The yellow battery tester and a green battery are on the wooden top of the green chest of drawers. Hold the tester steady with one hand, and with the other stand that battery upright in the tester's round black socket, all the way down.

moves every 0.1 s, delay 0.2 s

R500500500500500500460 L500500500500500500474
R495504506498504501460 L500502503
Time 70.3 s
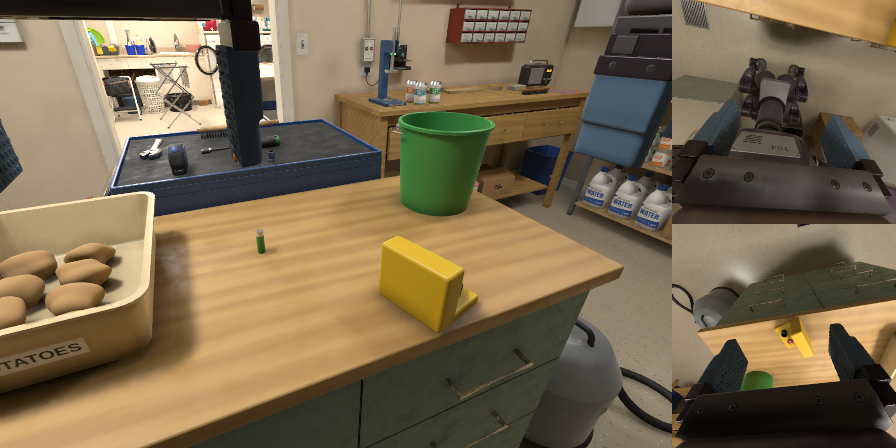C529 R556518311500600500409500459094e635501290 L476514291500600500591500541094e395483265

R486509515495509503460 L499506508499498499500
R479513522493513504460 L497511516498497499500
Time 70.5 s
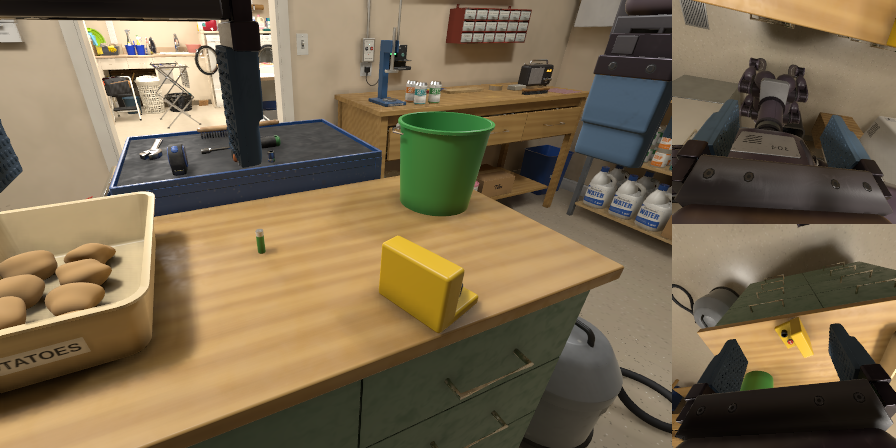C528 R556518312499600499408499461087e635502291 L476514291500600500591500541085e395484266

R476515526492515505465 L496515522497496498500
R476515526491516505500 L497516524497495498500
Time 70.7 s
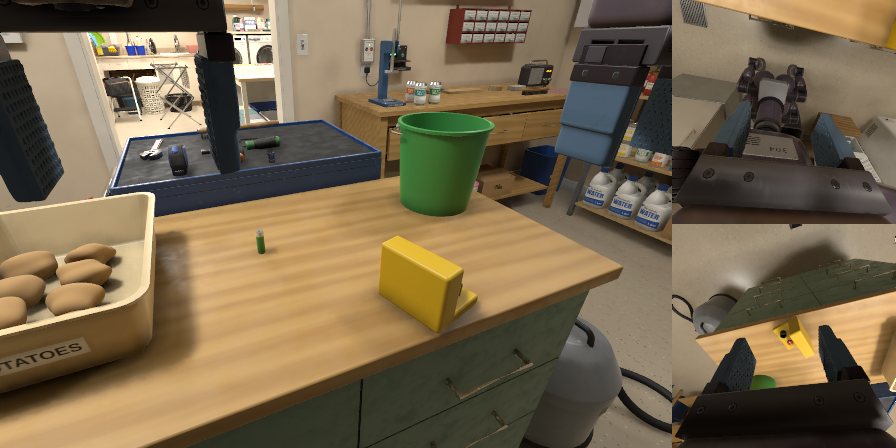C528 R552520315497600495406495467066e633502293 L476516293501600499591500543068e395484266

R476515526491517506500e485499516 L497516524497495498500
R475515526492517506500e485494513 L496517524497495498500e501506504
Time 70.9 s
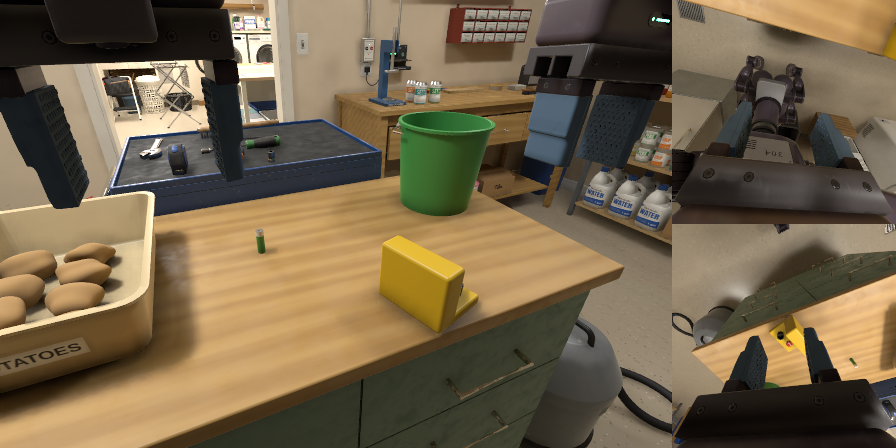C529 R547524320493599489403490479038e630502297 L475519298503600496589499545068e395487267

R475515526492516505500 L496517524497495498500e501512508
R473516528491517506500e482497514 L496517525497494498500
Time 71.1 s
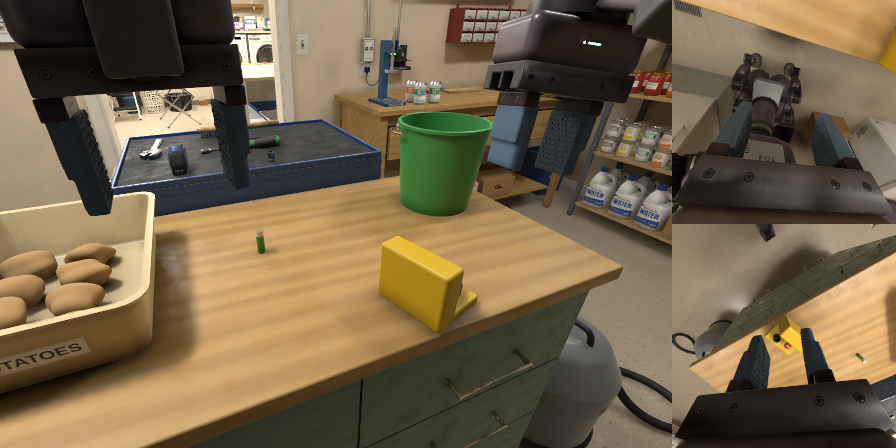C529 R542527326487598483401486492038e627502301 L474523304504600494587500549068e395490270

R473517529491517506500e482496514 L496519527497494498500
R475514526492516506500e484496514 L497516525498495498500
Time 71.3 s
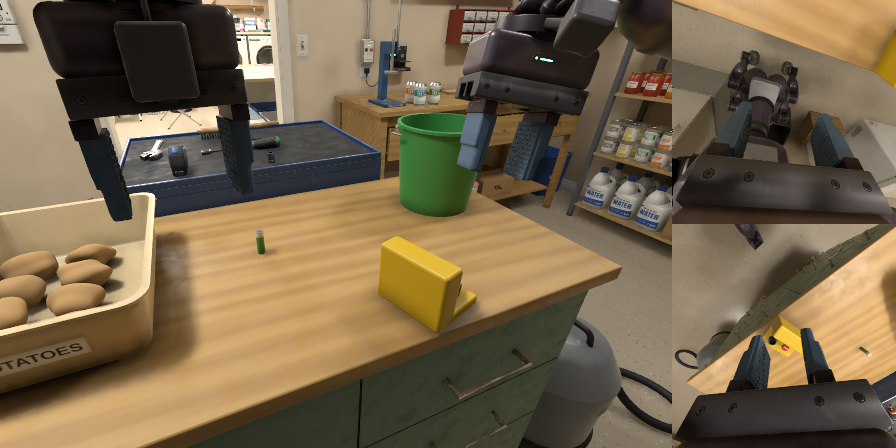C528 R536530332481596479402482505038e623501305 L473526309506600492585499552068e395492271

R476513524492516505500 L498515522498495498500
R475515527491517505500 L496518525497495498500
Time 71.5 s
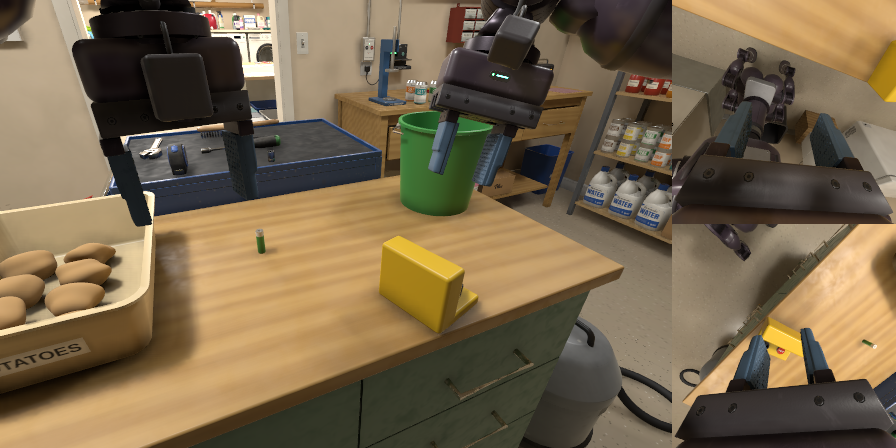C529 R529535339473593475405478522038e617500309 L472531316508599490582499557068e396497274

R474516529491517506500e482498513 L495519526497495498500
R475514527492516506500 L497514521498496498500
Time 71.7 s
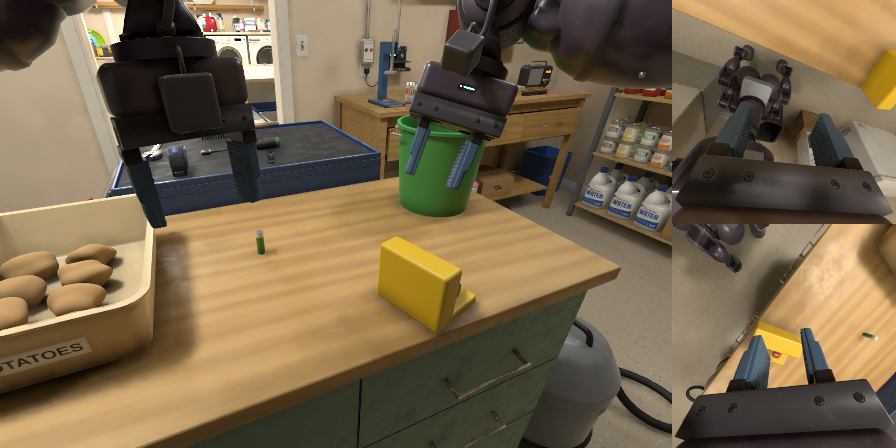C528 R525537344468591473408477531038e615500311 L472534320509599488581499559068e397498275

R475512526493516506500 L499510516498497499500
R477513524493515505500e480499512 L498509513498497499500
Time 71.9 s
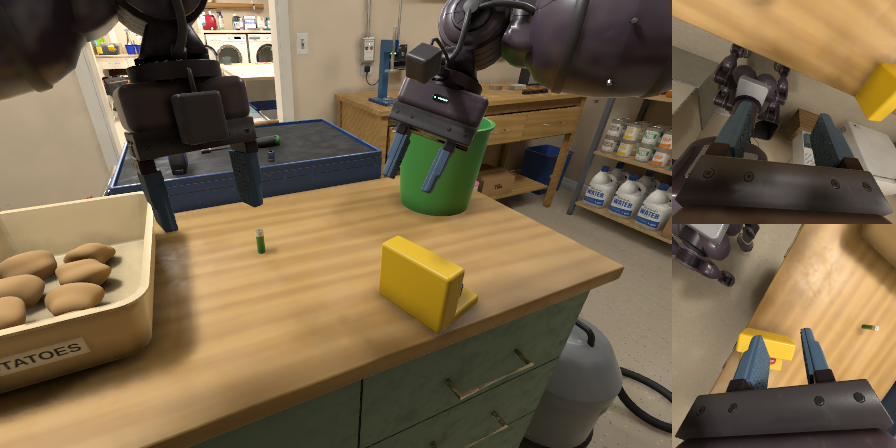C529 R520540349461587471414476545038e611500313 L471538324511598486579500562068e398501277

R481512521493512504500e484500509 L499508511
R487506514496508503500e489500506 L499505507500499499500
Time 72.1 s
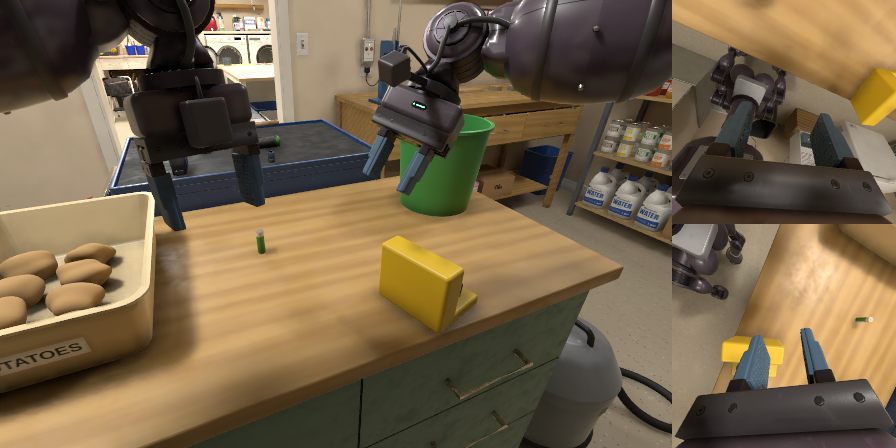C528 R515543355454584471421476556038e607500317 L470540328512598485577500563068e399503279

L500500502500499500500
hold
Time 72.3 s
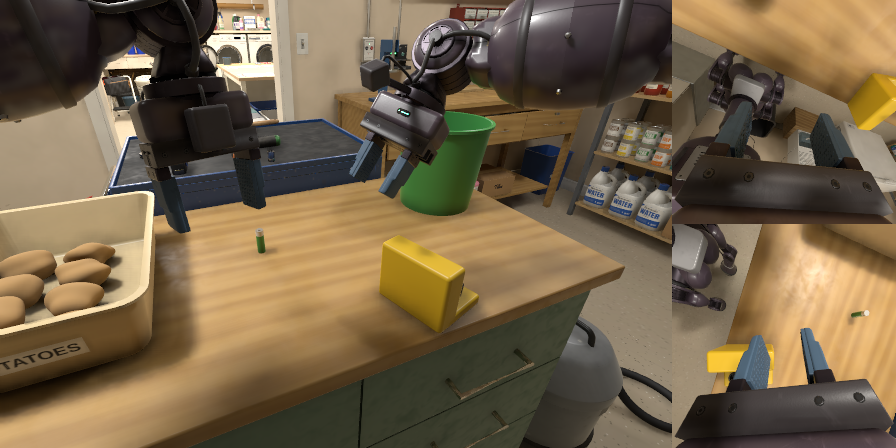C529 R511545359450582471426477563038e603499318 L470541330513598484576500564068e400505279

hold
R500503501
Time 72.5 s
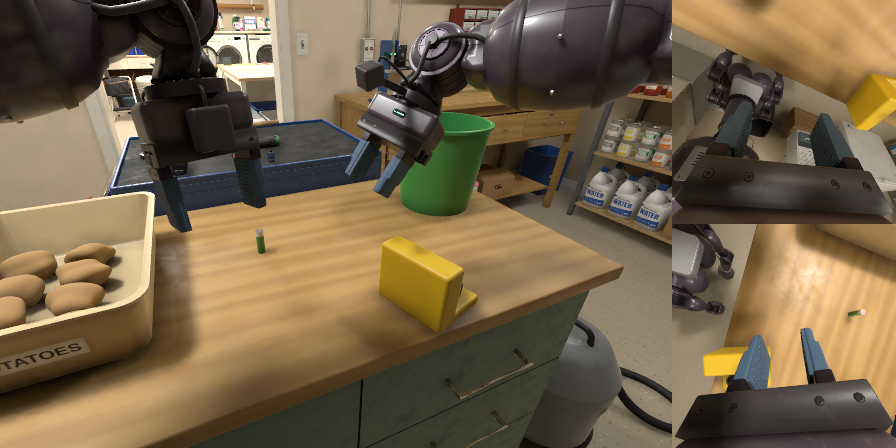C528 R510545360449581472427477564038e602499320 L470541330513598484576500565068e400505280

hold
R501499499500500500500
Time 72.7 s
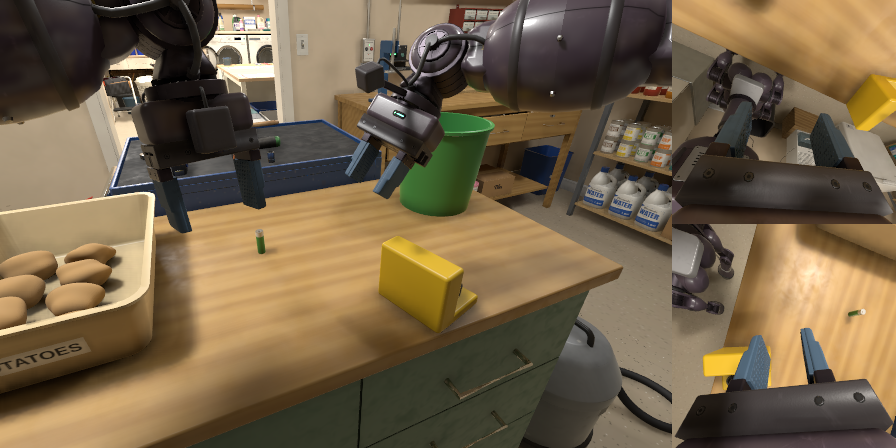C529 R510546360449581472427477564038e602499319 L470542330513598484576500565068e400505280

L501498499
hold
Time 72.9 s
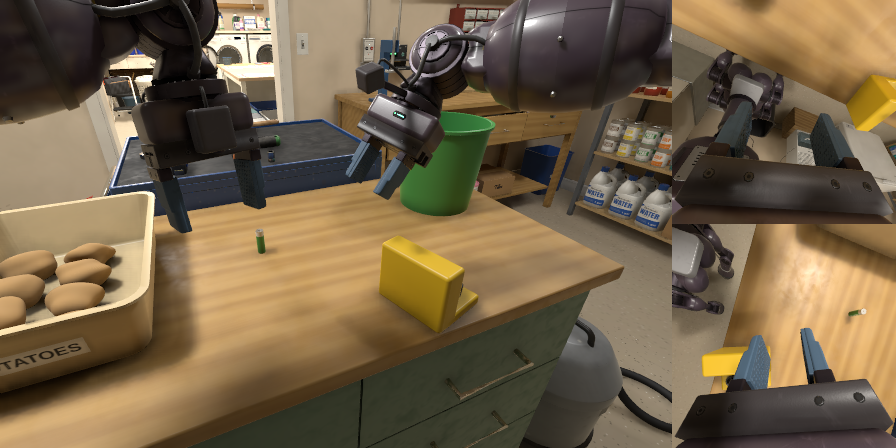C529 R510546359449581472427477564038e602499319 L470542330513598484576500565068e400505280

L500500500
hold
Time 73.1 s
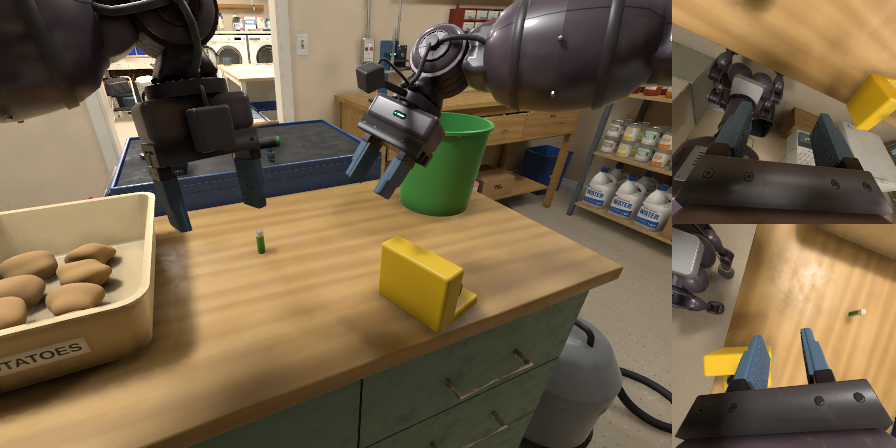C529 R510546359449581472427477564038e602499319 L470541330513598484576500565068e400505280

R500499500
R500499500 L500499500
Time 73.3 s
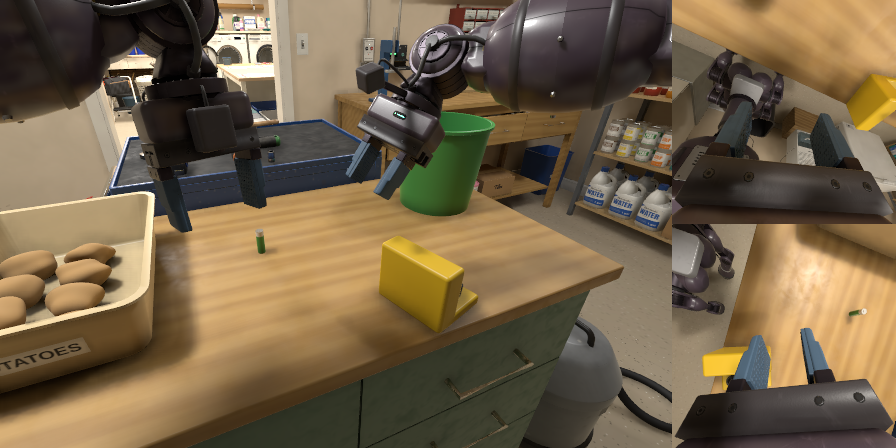C529 R510546359449581472427477564038e602499319 L470541330513598484576500565068e400505280

R500499500 L500499500
R500498500e503505502 Le497502502
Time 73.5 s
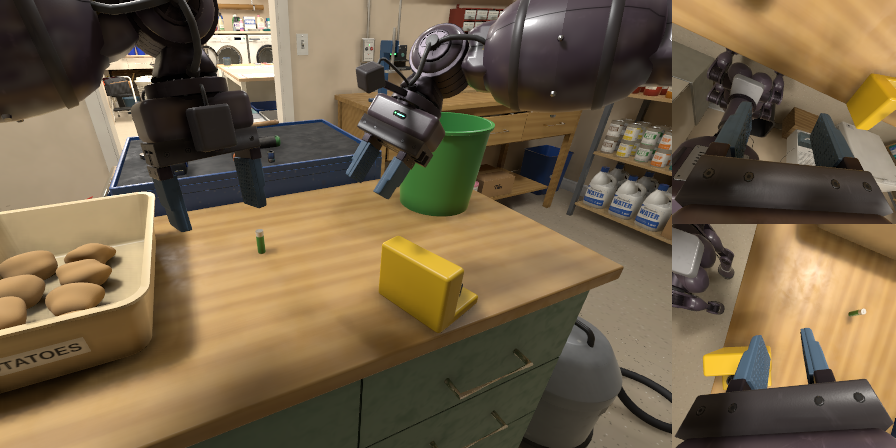C529 R510545360449581472427477564038e602499319 L470541330513598484576500565068e400505280

Re504510503 L500499499e496505505
R500500500e506513504 L500500500500500500500e494509507
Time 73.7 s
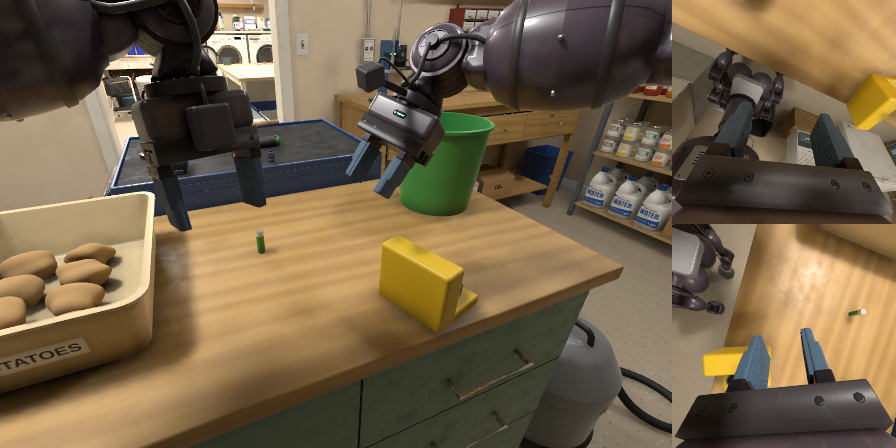C529 R510545359449581472427477564038e602499319 L470541330513598484576500565068e400504279

R499497500e506515505 Le494509508
Re507519506 L500497498e494511510
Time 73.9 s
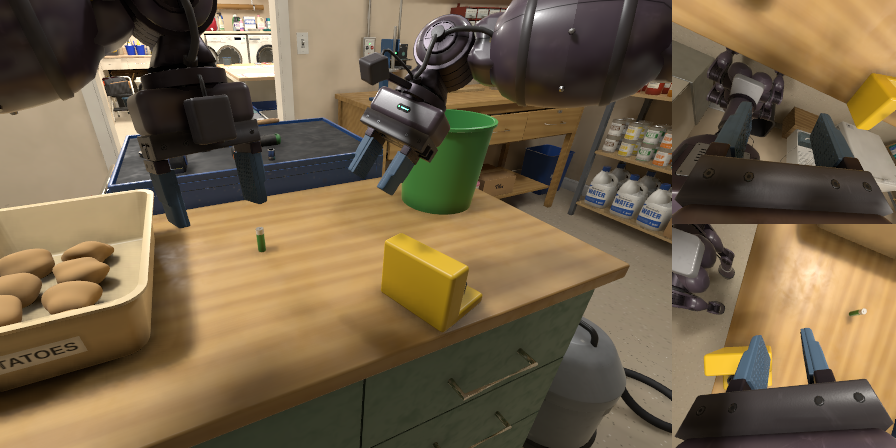C529 R511543357449581471427477564038e603498318 L471538328513598484576500565068e400503278

R501497499e507522507 L500497499e494513511
Re506525508 Le495516512
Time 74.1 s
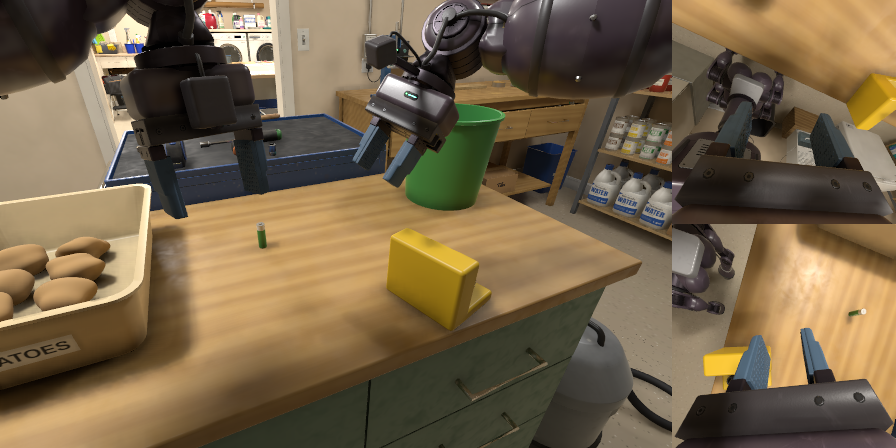C529 R513538354449581471427477564038e606497316 L473534324513598484576500565068e400501277

Re505524508 Le496515512
Re503523508 Le496514512
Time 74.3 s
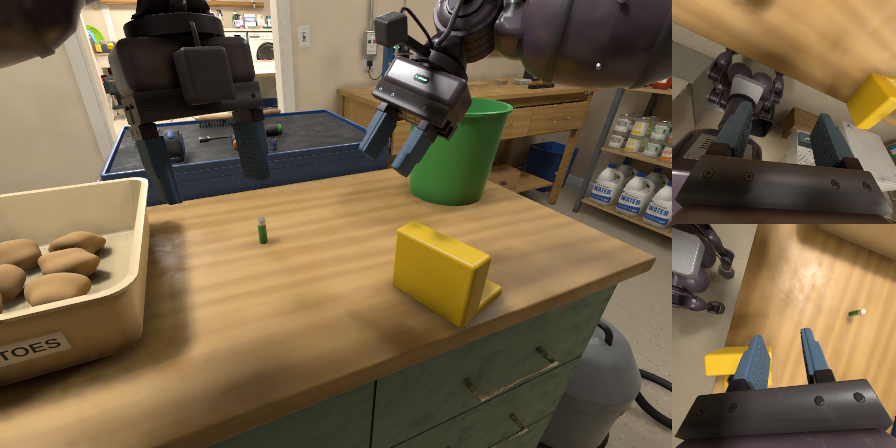C529 R514533350449581472427477564038e609497314 L474529321513598484576500565068e401499276

R500499499e503527510 L500499499e496516513
Re502530511 Le497518514
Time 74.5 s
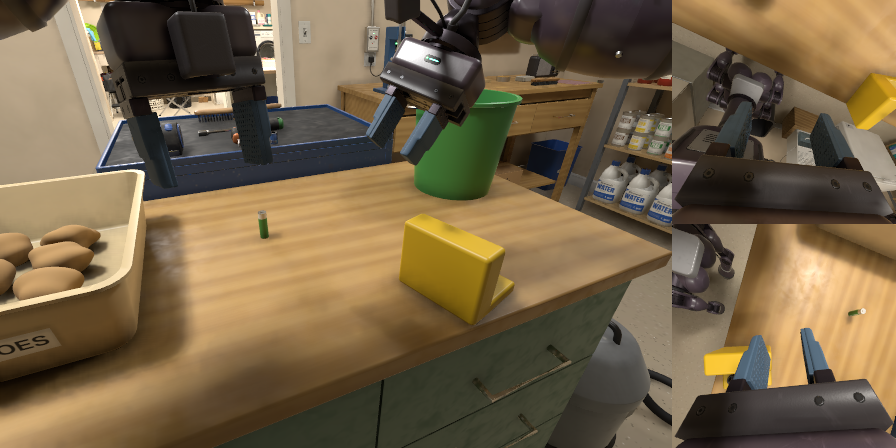C529 R516528347449581472427477564038e611498312 L476524317513598484576500565068e401498275

Re500529512 L500500500e498518513
R500498499e500525510 L500499499e499515511
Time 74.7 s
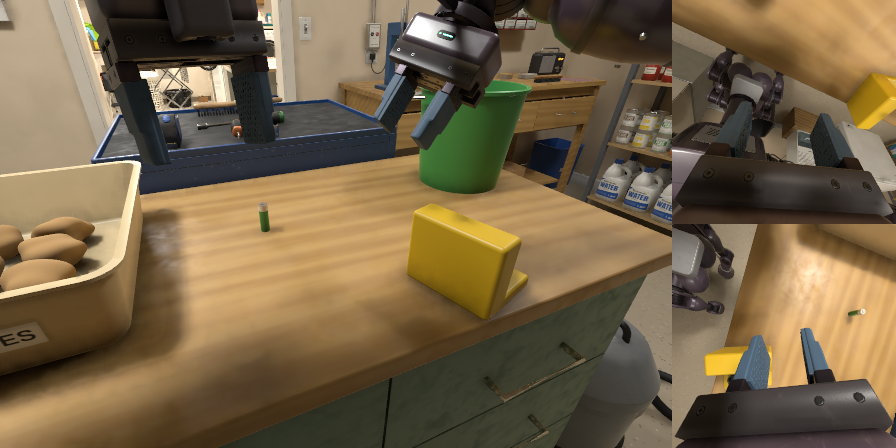C529 R518522343449581472427477564038e614497311 L477518314513598484576500565068e402495274

R500499499e499521509 Le500513510
R500501500e498521509 Le500514510
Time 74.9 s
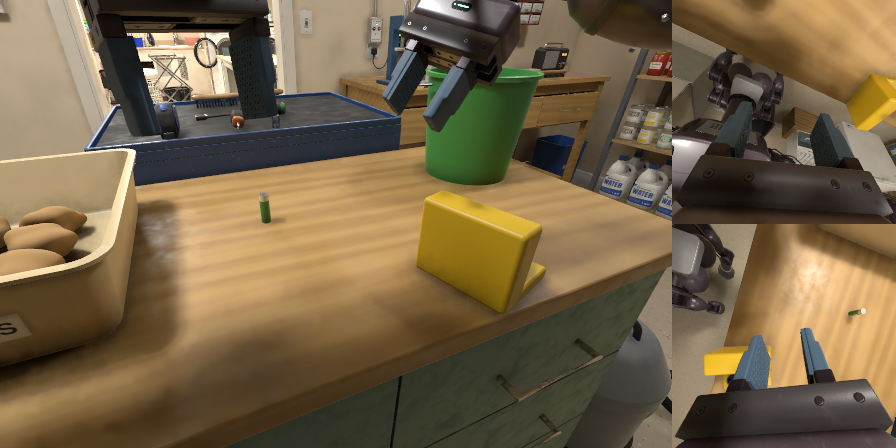C529 R519517340449581472427477564038e615499310 L479513310513598484576500565068e403494274

R500502501e498519508 L500502501e500512508
R500501501e498514506 L500501500e500508506
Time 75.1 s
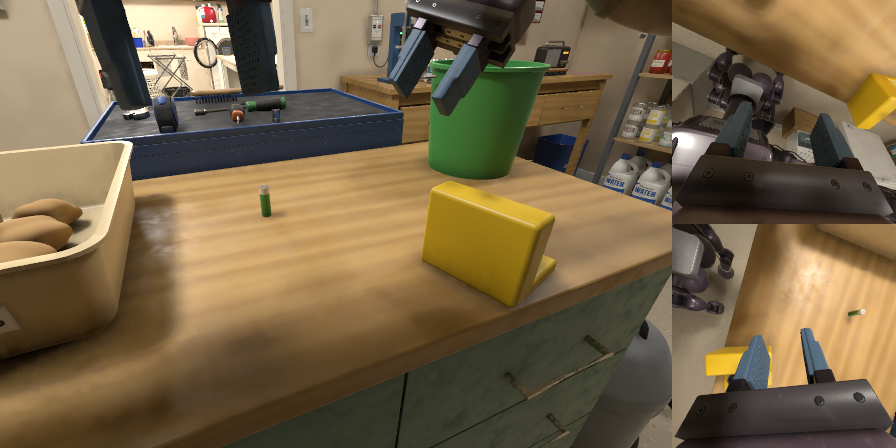C528 R520512338449581472427477564038e616499310 L480508308513598484576500565068e404492274

R500500499e498508504 Le500505503
Re499506503 L500501500
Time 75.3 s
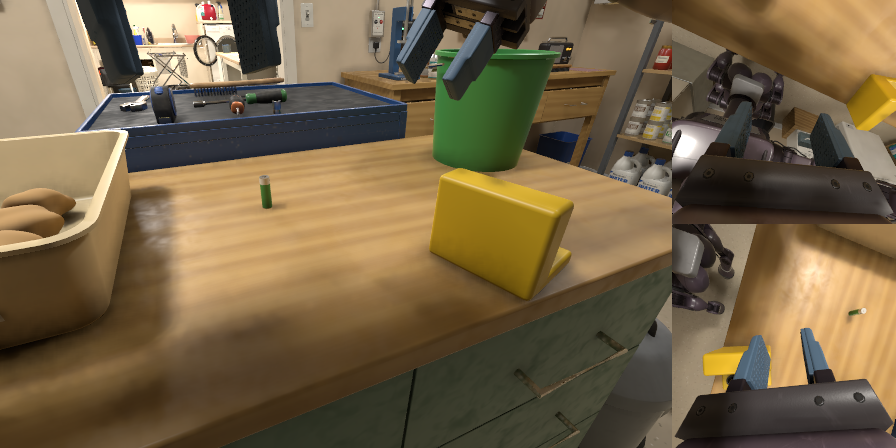C529 R521509335449581472427477564038e617499309 L481504306513598484576500565068e405491273

hold
hold
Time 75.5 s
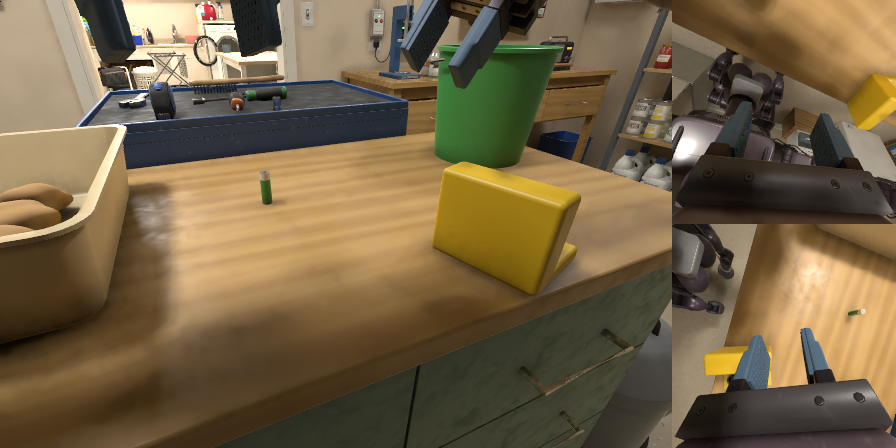C529 R521507335449581472427476564038e617499309 L481502305513598485576500565068e405490273

hold
R489506509497505501500
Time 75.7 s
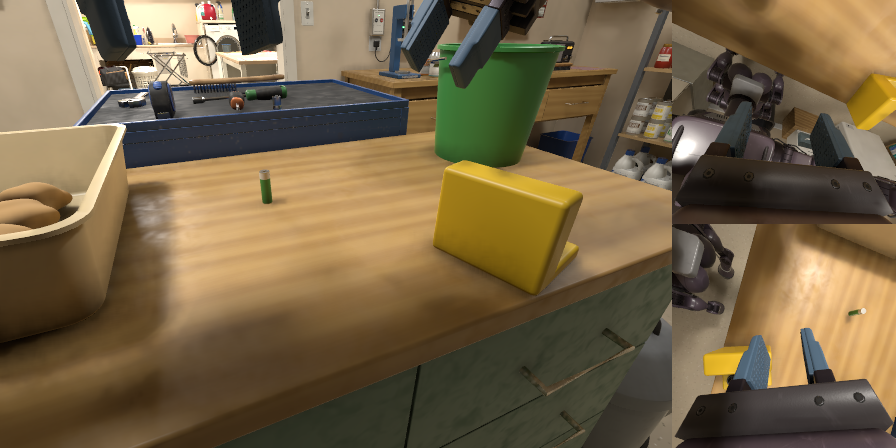C529 R521507335449581472427477564038e616500310 L481502305513598484576500565068e405490273

R477512518495509503500
R468516525493512504500
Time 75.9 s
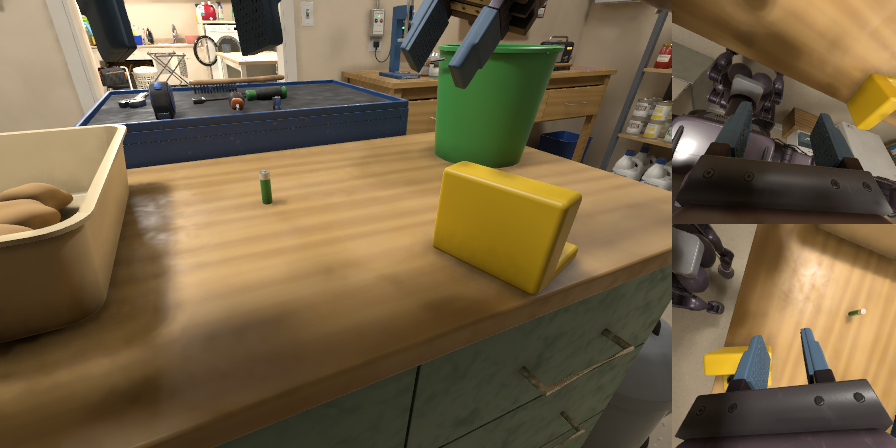C528 R521507335449581472428477565038e616500310 L481502305513598484576500565068e405490274

R465517527492514505500
R464518529492516505500
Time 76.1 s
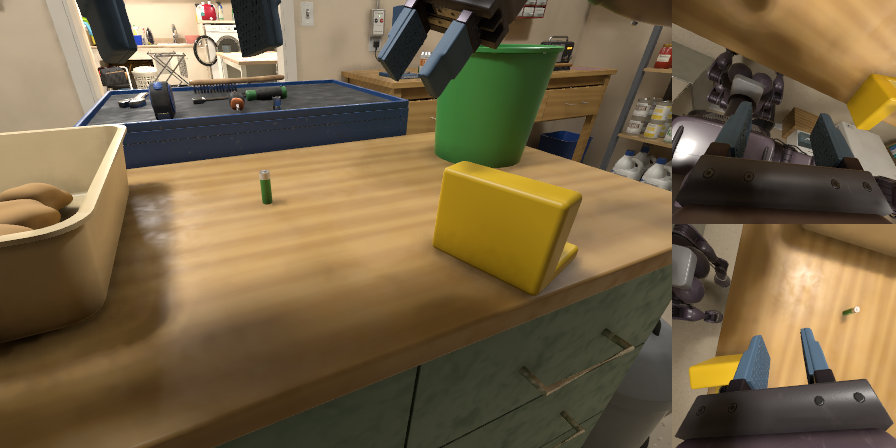C529 R515510339444578472433478571038e614499311 L481503305513598484576500565068e405490273

R463519529492516505500
R463520528492516505500
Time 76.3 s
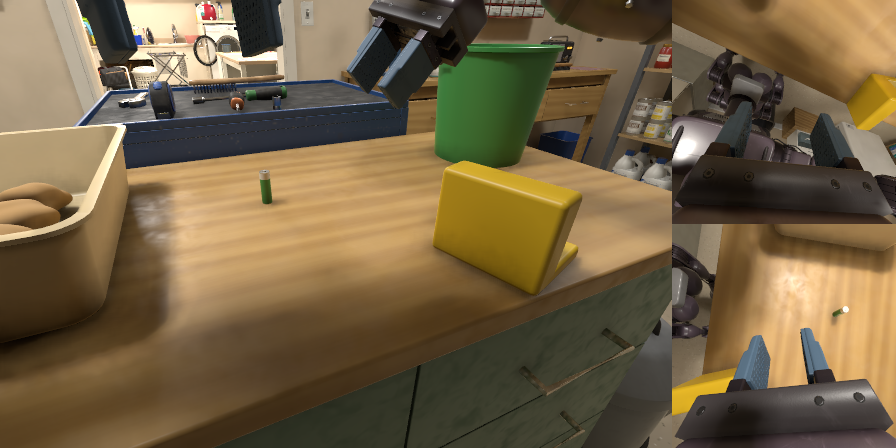C529 R507513345439575474442481580038e609499314 L481503305513598484576500565068e405490274

R463521527492516505500
R463521526492516505500e475508513
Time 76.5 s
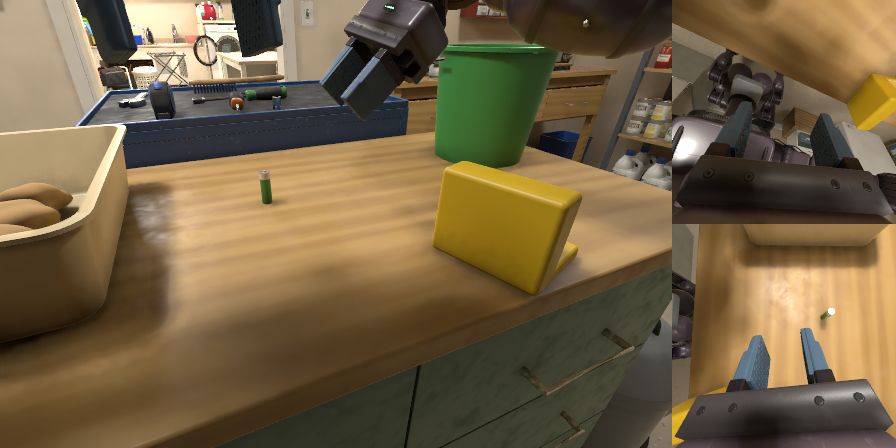C529 R499517352434571477453484587038e604499317 L481503305513598484576500565068e405490273

R463522525492515505500
R464524523492515505500
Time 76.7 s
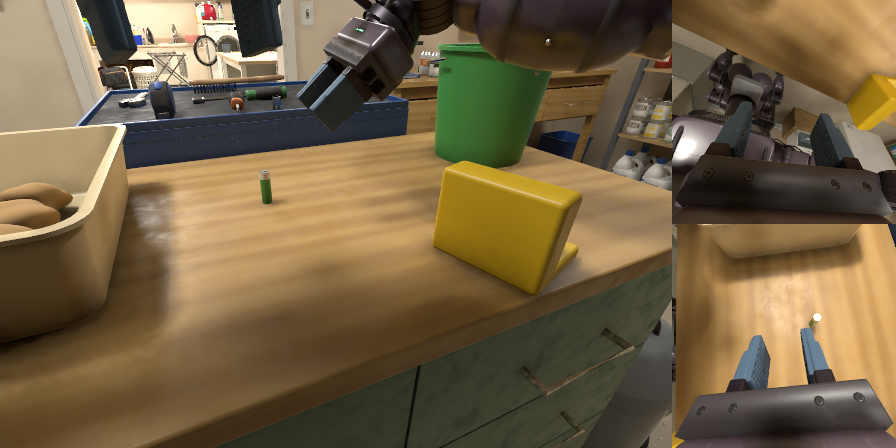C529 R491522357429567480464488592038e599500320 L481503305513598484576500565068e405491274

R467524519492515505500
R474521512494512504500
